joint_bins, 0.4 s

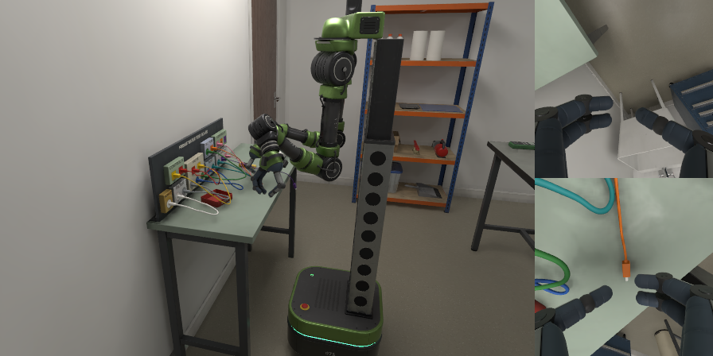R joints -29 -4 113 14 -71 169, 421 12 920, -7 8 -99, -75 -67 0, 26, tips 0 -22 129, 12 21 130, -12 21 131. L joints 43 -5 136 -53 -115 -99, 252 518 1052, 10 28 -95, -85 52 7, 26, tips 0 22 129, 12 -21 131, -12 -21 130. Torso joints 702. Base. Camera -28 1544 1544, 24 -90 -37, -97 -26 0

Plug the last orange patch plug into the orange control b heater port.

128 127 124 128 133 127 52 128 128 128 128 128 128 128 128 128 128 128 128 128 128 128 52 128 128 128 128 128 128 128 128 128 128 128 128 128
